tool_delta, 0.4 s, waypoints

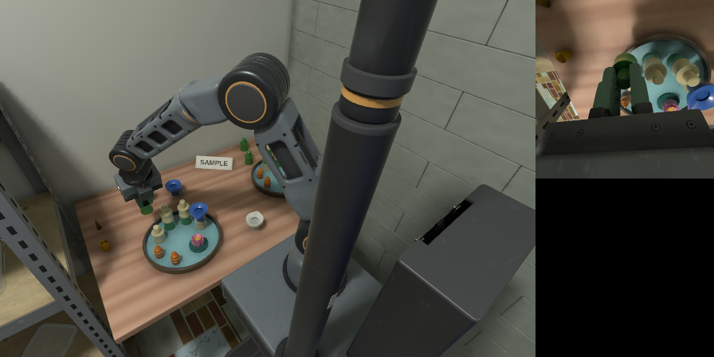R -315 565 569, -16 97 20, 79 0 61, 15. Base. Camera 704, 2 65 76, 100 -4 0

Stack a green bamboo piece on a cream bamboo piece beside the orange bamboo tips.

R449499490500499500494 B500500500
